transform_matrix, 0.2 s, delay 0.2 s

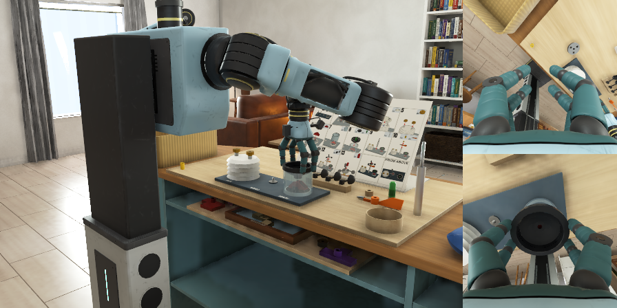R 406 -110 970, 0 0 -100, -25 -97 0, 80, tips 19 -48 131, 19 48 131, -19 48 132, -19 -48 132. L 369 356 1190, 0 0 -100, 73 -68 0, 27, tips 19 22 131, 19 -21 131, -19 -22 131, -19 22 131. Base. Camera -542 -847 1292, 66 71 -23, 73 -68 -2
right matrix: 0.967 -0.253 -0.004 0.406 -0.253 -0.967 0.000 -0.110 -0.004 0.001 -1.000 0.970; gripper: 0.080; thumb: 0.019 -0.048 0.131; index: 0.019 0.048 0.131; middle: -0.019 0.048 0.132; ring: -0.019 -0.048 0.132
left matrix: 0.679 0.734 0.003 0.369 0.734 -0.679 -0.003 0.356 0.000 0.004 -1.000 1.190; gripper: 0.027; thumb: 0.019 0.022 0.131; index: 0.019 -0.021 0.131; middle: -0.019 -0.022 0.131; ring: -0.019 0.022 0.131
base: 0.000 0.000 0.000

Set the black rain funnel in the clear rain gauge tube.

right matrix: 0.967 -0.253 -0.002 0.406 -0.253 -0.967 0.000 -0.111 -0.002 0.000 -1.000 0.967; gripper: 0.065; thumb: 0.018 -0.042 0.132; index: 0.020 0.037 0.132; middle: -0.018 0.041 0.132; ring: -0.018 -0.040 0.132
left matrix: 0.679 0.734 0.004 0.369 0.734 -0.679 -0.002 0.356 0.001 0.004 -1.000 1.190; gripper: 0.028; index: 0.019 -0.022 0.131
